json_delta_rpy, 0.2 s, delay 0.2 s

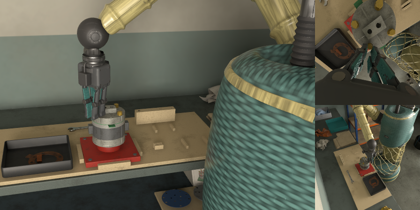R 623 58 181, -1 1 -100, -98 -21 0, 12. Base. Camera -247 658 642, 66 -65 -38, -69 -72 3

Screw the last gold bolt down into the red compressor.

{"arm": {"position": {"x": 0.2, "y": 0.2, "z": -0.1}, "rotation": {"roll": -0.2, "pitch": -0.1, "yaw": -0.1}, "grip": 0.20}}
